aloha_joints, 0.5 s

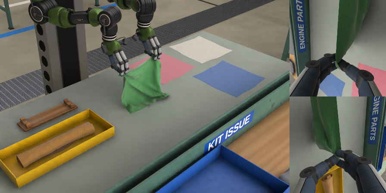R joints -18 -1 104 2 -107 17, 505 -106 988, 57 2 -82, 82 2 57, 0, tips 0 -5 144, 12 3 146, -12 2 146. L joints -19 -1 104 2 -108 21, 501 100 988, 56 1 -83, -83 -2 -56, 0, tips 0 3 145, 12 -2 147, -12 -4 148. Torso joints 811. Base. Camera 1497 -982 1724, -59 60 -54, 71 71 2
[-0.338, -0.021, 1.807, 0.032, -1.878, 0.368, 0.00, 0.000, 0.003, 0.145, 0.012, -0.002, 0.147, -0.012, -0.004, 0.148, -0.308, -0.022, 1.806, 0.029, -1.874, 0.291, 0.00, 0.000, -0.005, 0.144, 0.012, 0.003, 0.146, -0.012, 0.002, 0.146, 0.811, 0.000, 0.000, 0.000]

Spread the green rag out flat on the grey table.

[-0.391, -0.151, 1.746, 0.106, -1.835, 0.428, 0.00, 0.000, -0.028, 0.122, 0.012, 0.024, 0.130, -0.012, 0.025, 0.130, -0.352, -0.154, 1.748, 0.091, -1.836, 0.345, 0.00, 0.000, 0.025, 0.124, 0.012, -0.020, 0.132, -0.012, -0.022, 0.131, 0.811, 0.000, 0.000, 0.000]
